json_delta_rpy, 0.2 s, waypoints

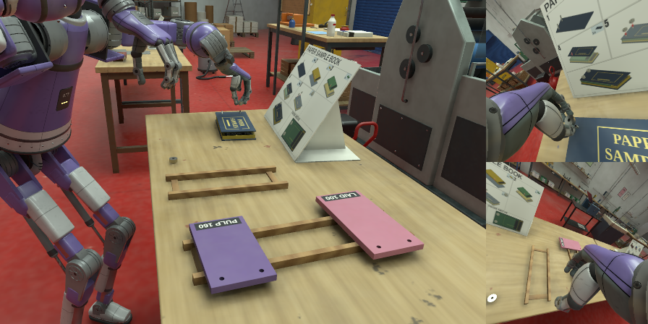R 450 -185 251, 0 0 -100, 100 0 0, 52, tips 15 14 124, 21 81 126, 4 81 125, -12 80 122. L 472 354 77, 0 -1 -100, -52 -85 1, 14, tips 15 -32 124, 24 -62 125, 6 -60 125, -11 -43 56. Base. Camera 846 -886 419, -25 88 -41, 96 29 3

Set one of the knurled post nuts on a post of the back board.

{"right": {"position": {"x": 0.0, "y": -0.1, "z": 0.0}, "grip": 0.31, "thumb": {"thumb_x": 1.5, "thumb_y": 20.5, "thumb_z": -3.3}, "index": {"index_x": 0.0, "index_y": -13.3, "index_z": -1.9}, "middle": {"middle_x": 0.0, "middle_y": -8.6, "middle_z": -1.0}, "ring": {"ring_x": 0.0, "ring_y": -3.0, "ring_z": 0.0}}, "left": {"position": {"x": -0.7, "y": 0.3, "z": -13.8}, "rotation": {"roll": 0.7, "pitch": -0.1, "yaw": 25.6}, "grip": 0.00, "thumb": {"thumb_x": 1.0, "thumb_y": -8.9, "thumb_z": -3.0}, "index": {"index_x": -1.0, "index_y": 8.1, "index_z": -3.0}, "middle": {"middle_x": 0.1, "middle_y": 1.3, "middle_z": 0.0}, "ring": {"ring_x": 0.0, "ring_y": 0.0, "ring_z": -0.1}}, "base": {"forward": -0.5, "left": 0.3, "turn_left": 0.0}}
